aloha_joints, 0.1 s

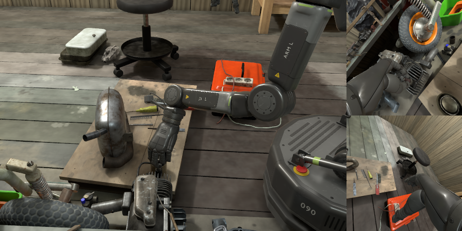R joints 116 19 -94 105 -132 85 -90, 604 5 602, 0 0 -100, 100 0 0, 96, tips 15 -12 123, 21 106 124, 4 106 125, -13 107 122, -28 104 102. L joints 26 18 8 75 -18 -84 106, 408 495 242, 0 0 -100, 35 -94 0, 5, tips 15 -36 125, 24 -56 125, 7 -56 125, -10 -40 66, -22 -40 59. Torso joints 18. Camera -199 960 965, 62 -53 -58, -65 -76 0
[0.453, 0.313, 0.132, 1.313, -0.315, -1.458, 1.843, 0.05, 0.015, -0.036, 0.125, 0.024, -0.056, 0.125, 0.007, -0.056, 0.125, -0.010, -0.040, 0.066, -0.022, -0.040, 0.059, 2.016, 0.329, -1.647, 1.841, -2.298, 1.478, -1.568, 1.00, 0.015, -0.012, 0.123, 0.021, 0.106, 0.124, 0.004, 0.106, 0.125, -0.013, 0.107, 0.122, -0.028, 0.104, 0.102, 0.018]

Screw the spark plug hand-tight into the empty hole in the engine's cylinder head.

[0.369, 0.362, 0.084, 1.388, -0.280, -1.344, 1.729, 0.03, 0.015, -0.037, 0.124, 0.024, -0.054, 0.125, 0.007, -0.053, 0.125, -0.010, -0.040, 0.065, -0.022, -0.040, 0.059, 2.016, 0.328, -1.647, 1.841, -2.297, 1.479, -1.568, 1.00, 0.015, -0.012, 0.123, 0.021, 0.106, 0.124, 0.004, 0.106, 0.125, -0.013, 0.107, 0.122, -0.028, 0.104, 0.102, 0.018]
